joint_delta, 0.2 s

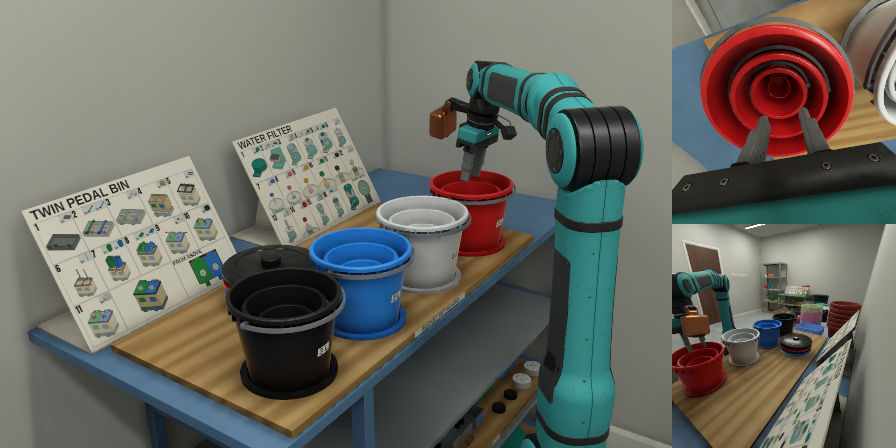R joints 49 -4 98 7 78 -46, 468 -424 194, 17 -1 -99, 7 100 0, 38. Camera -248 1043 722, 56 -74 -37, -80 -59 -4

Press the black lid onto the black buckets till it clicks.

R456485490493519553524
